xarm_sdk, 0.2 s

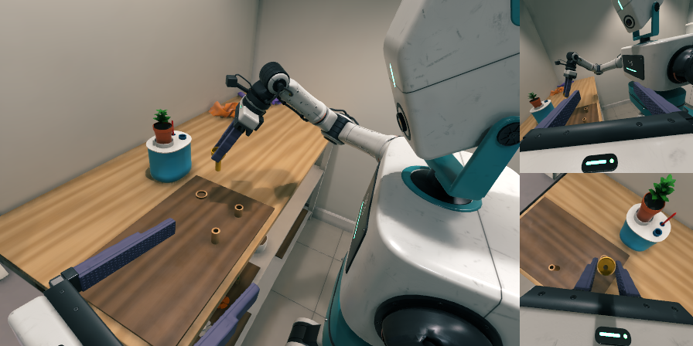R 544 -200 169, 45 23 -86, 45 -89 -1, 41. L 312 212 302, -19 -98 -7, -98 20 -5, 128. Base. Camera 189 394 590, 29 -77 -57, -90 -42 12
right.set_servo_cartesian([544.4, -200.4, 168.9, -179.4, -30.1, 26.3])
right.set_gripper_position(273)
left.set_servo_cartesian([311.9, 212.2, 302.4, -142.5, -85.0, -138.7])
left.set_gripper_position(850)
base.move(0.0, 0.0, 0.0)

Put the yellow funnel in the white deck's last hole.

right.set_servo_cartesian([589.7, -218.6, 182.0, -179.9, -30.7, 29.6])
right.set_gripper_position(189)
left.set_servo_cartesian([311.9, 212.3, 302.3, -142.6, -85.0, -138.7])
